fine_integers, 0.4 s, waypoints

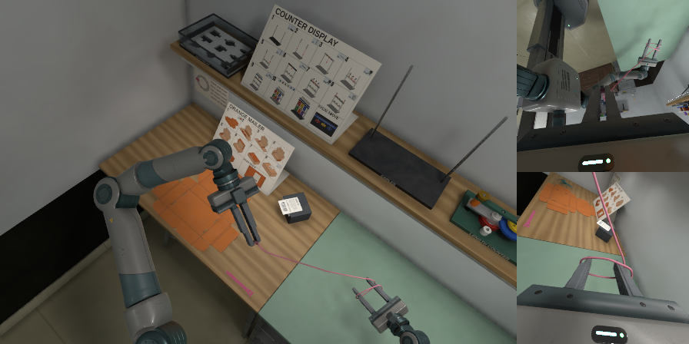R 701 -122 1044, 40 78 -48, 91 -26 34, 53. L 413 229 1427, -19 -74 -65, 97 -26 1, 11. Base. Camera 68 47 2308, 49 30 -82, 64 -76 11
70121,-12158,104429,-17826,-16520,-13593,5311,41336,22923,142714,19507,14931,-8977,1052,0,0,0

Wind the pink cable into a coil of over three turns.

72352,-15858,115306,-20451,-14829,-16008,5337,38596,28164,133240,19169,14601,-9535,0,2,-23,-2
